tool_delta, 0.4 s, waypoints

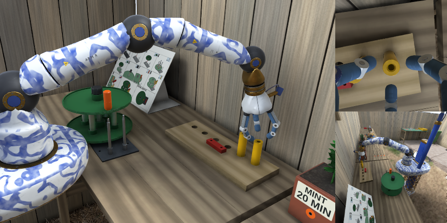R 301 476 871, 24 97 5, -7 7 -99, 46, tips 0 -31 147, 27 15 146, -27 15 147. Base. Camera 613, 1 42 91, 100 -2 0

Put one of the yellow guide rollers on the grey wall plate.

R493504527500500500494t500504500i497499500m504497500 B500500500
